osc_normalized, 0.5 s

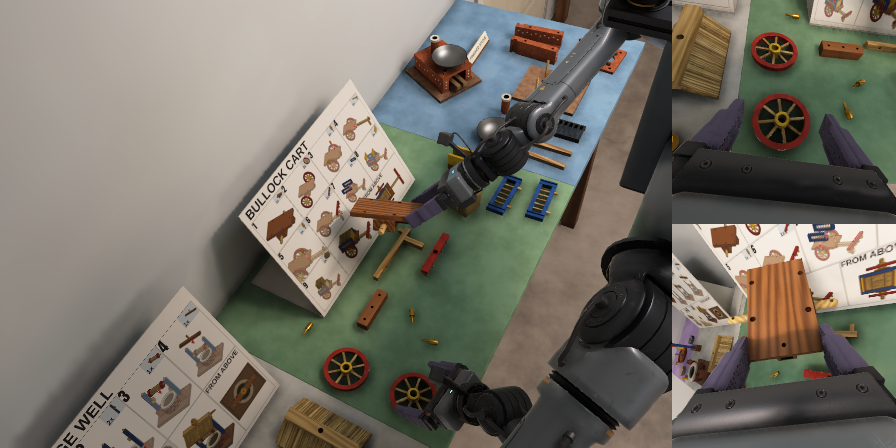R 478 -68 158, 62 55 -56, 28 -82 -50, 84. L 321 234 61, 76 -10 -64, -13 -99 0, 94. Base. Camera 76 681 1234, 39 -48 -79, -85 -51 -12

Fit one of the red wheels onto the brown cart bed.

[0.000, 0.000, 0.000, 0.000, 0.000, 0.000, -0.56, 0.077, -0.022, -0.171, 0.000, 0.000, 0.000, -1.00, 0.000, 0.000, 0.000]
